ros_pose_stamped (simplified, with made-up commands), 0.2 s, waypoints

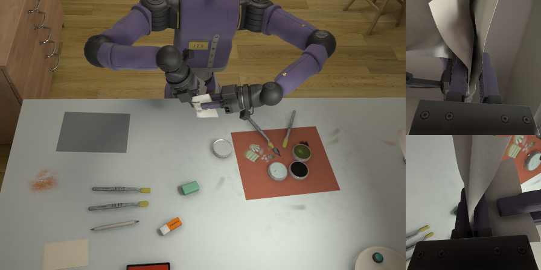R 360 -56 172, 5 42 -91, 11 90 42, 2. L 380 -29 196, -11 -94 -33, 99 -12 0, 13. Camera 983 -156 958, -54 12 -83, 8 99 9
right_pose: {position: {x: 0.3602, y: -0.0557, z: 0.1720}, orientation: {x: 0.059, y: 0.975, z: 0.216, w: 0.012}}
right_gripper: {position: 0.0018}
left_pose: {position: {x: 0.3797, y: -0.0290, z: 0.1961}, orientation: {x: 0.612, y: 0.542, z: -0.430, w: 0.384}}
left_gripper: {position: 0.0128}

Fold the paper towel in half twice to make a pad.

right_pose: {position: {x: 0.3603, y: -0.0557, z: 0.1720}, orientation: {x: 0.059, y: 0.975, z: 0.216, w: 0.012}}
right_gripper: {position: 0.0000}
left_pose: {position: {x: 0.3802, y: -0.0221, z: 0.1787}, orientation: {x: 0.630, y: 0.558, z: -0.403, w: 0.360}}
